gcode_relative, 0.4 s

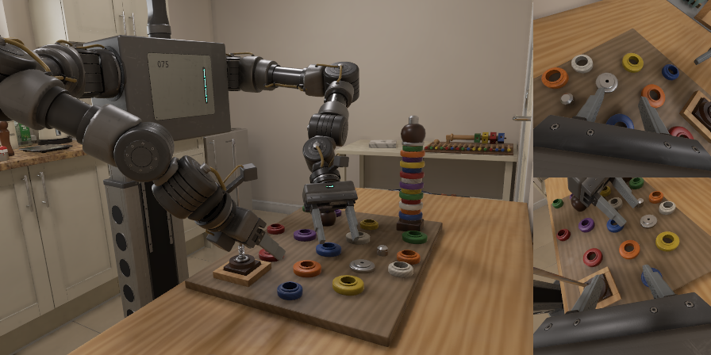R 555 -203 96, 10 71 -70, 99 -15 0, 70. L 618 -32 72, 50 -51 -69, -71 -70 0, 60. Camera 988 -715 379, -61 76 -22, 78 62 -5

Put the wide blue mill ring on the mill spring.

T1 G91 G1 X13.3 Y91.2 Z-19.4 A-0.1 B0.1 C11.0 S70.4
T2 G91 G1 X76.7 Y46.2 Z-10.2 A-0.1 B0.0 C8.8 S60.4
